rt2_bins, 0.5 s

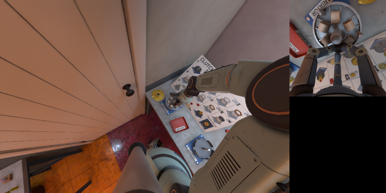R 336 281 56, -2 -2 -100, 94 33 -3, 15, tips 0 -15 145, 14 10 146, -13 7 146. Base. Camera 2 255 719, 21 29 -93, 81 -59 0

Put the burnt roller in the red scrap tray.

0 126 124 167 127 129 123 255 128 128 128 129 126 128 127 128 129 128 128 128
